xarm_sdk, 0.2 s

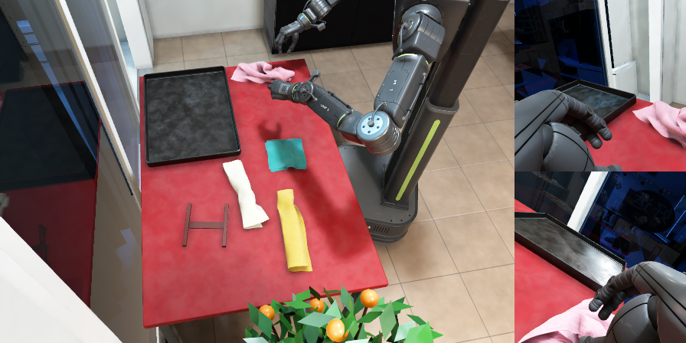R 487 -81 117, 15 36 -92, 86 41 30, 25, tips 13 21 105, 20 58 105, 6 58 105, -8 34 55, -18 33 50. L 455 171 143, 14 -59 -80, -98 5 -20, 25, tips 13 -21 104, 20 -58 105, 5 -58 105, -9 -34 56, -18 -33 50. Base. Camera 293 1263 1161, 13 -58 -81, -97 -23 1
right.set_servo_cartesian([487.2, -81.5, 117.4, 161.9, -14.2, 119.8])
right.set_gripper_position(259)
right.move_thumb(12.8, 20.8, 104.6)
right.move_index(20.1, 58.0, 105.3)
right.move_middle(5.6, 57.9, 105.2)
right.move_ring(-8.5, 34.2, 55.0)
right.move_little(-18.0, 33.1, 49.9)
left.set_servo_cartesian([454.9, 170.6, 142.9, -165.6, -34.6, -101.2])
left.set_gripper_position(261)
left.move_thumb(12.9, -20.6, 104.4)
left.move_index(20.1, -57.6, 105.4)
left.move_middle(5.4, -58.2, 105.4)
left.move_ring(-8.5, -34.0, 55.8)
left.move_little(-17.8, -33.3, 49.8)
base.move(0.0, 0.0, 0.0)

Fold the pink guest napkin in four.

right.set_servo_cartesian([497.3, -77.3, 117.7, 162.6, -13.9, 119.7])
right.set_gripper_position(321)
right.move_thumb(12.8, 17.8, 104.6)
right.move_index(20.1, 61.0, 105.3)
right.move_middle(5.6, 60.9, 105.2)
right.move_ring(-8.5, 34.2, 55.1)
right.move_little(-17.6, 33.2, 49.2)
left.set_servo_cartesian([454.9, 170.4, 143.0, -165.5, -34.6, -101.3])
left.set_gripper_position(266)
left.move_thumb(12.8, -20.7, 104.8)
left.move_index(20.1, -58.4, 105.1)
left.move_middle(5.2, -58.2, 105.3)
left.move_little(-18.3, -33.3, 49.4)
base.move(-0.1, 0.2, 0.0)
